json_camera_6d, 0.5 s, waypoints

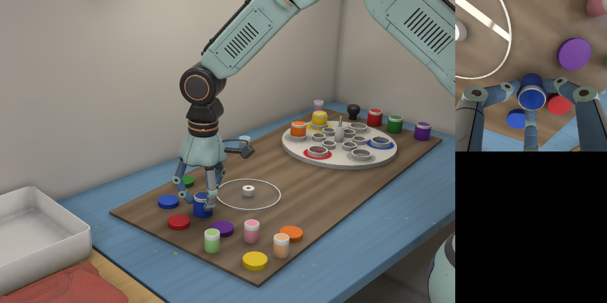R -51 98 1210, -2 91 41, -63 30 -71, 36, tips 0 -25 146, 24 13 146, -22 12 146. Base. Camera 628, 1 -91 -41
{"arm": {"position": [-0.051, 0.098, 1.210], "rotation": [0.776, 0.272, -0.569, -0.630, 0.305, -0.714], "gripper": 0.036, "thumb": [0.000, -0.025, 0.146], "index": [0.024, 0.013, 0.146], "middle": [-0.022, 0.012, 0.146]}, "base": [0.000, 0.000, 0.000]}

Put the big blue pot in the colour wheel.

{"arm": {"position": [-0.013, 0.038, 1.216], "rotation": [0.776, 0.267, -0.571, -0.630, 0.309, -0.712], "gripper": 0.020, "thumb": [0.000, -0.012, 0.140], "index": [0.005, 0.003, 0.137], "middle": [-0.004, 0.003, 0.137]}, "base": [0.000, 0.000, 0.000]}
